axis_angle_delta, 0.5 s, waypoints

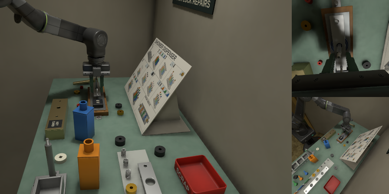R 594 317 62, -1 0 -100, 100 -1 -1, 29. Camera 551 -613 498, 25 86 -45, 97 -24 8

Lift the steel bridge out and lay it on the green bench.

position: 0.0 0.0 6.0; rotation: -0.06 -0.39 -0.92 0.7; gripper: 0.0
